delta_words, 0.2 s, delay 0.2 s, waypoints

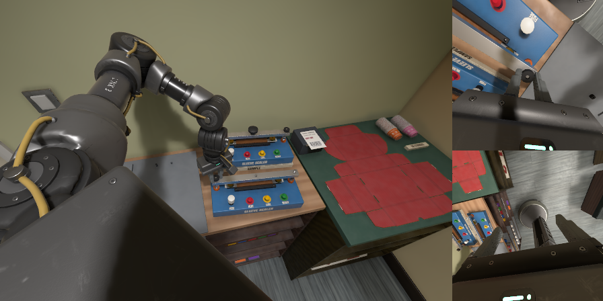R 427 228 -16, 0 100 0, 23 0 -97, 110. L -38 615 408, 0 100 0, -88 0 -48, 25. Head 40 49. Camera 1593, 0 75 66, 100 0 0

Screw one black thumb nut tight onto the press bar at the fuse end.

R left 1 tipaway 0 L away 1 cw 26 close 6
